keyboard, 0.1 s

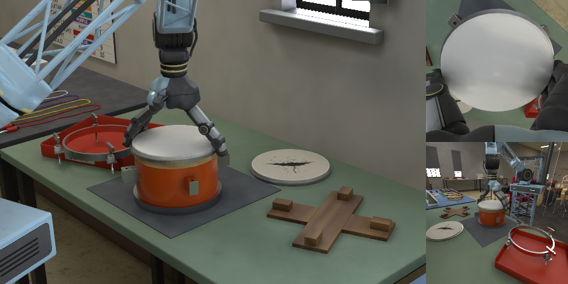R -103 626 1530, -2 100 1, -92 -2 39, 152, tips 0 -114 161, 30 111 165, 0 115 162, -30 111 164. Camera 1555, -1 37 93, 100 3 0

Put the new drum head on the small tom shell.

> f2
